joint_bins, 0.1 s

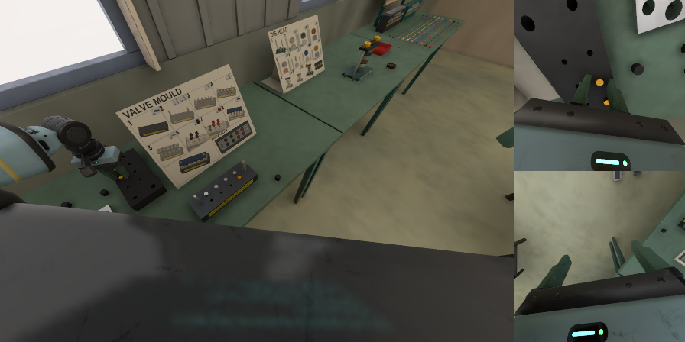R joints 140 75 -91 114 -67 115 -135, 344 -392 402, 0 0 -100, 0 100 0, 110. L joints 69 78 -71 91 82 -74 33, 407 536 57, 0 0 -100, -34 94 1, 30. Torso joints 483. Base. Head 6 55. Camera 129 8 574, 56 6 -82, 11 -99 0

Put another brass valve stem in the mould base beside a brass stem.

128 128 128 128 128 128 128 255 128 128 128 128 128 128 128 70 128 128 128 128 128 128
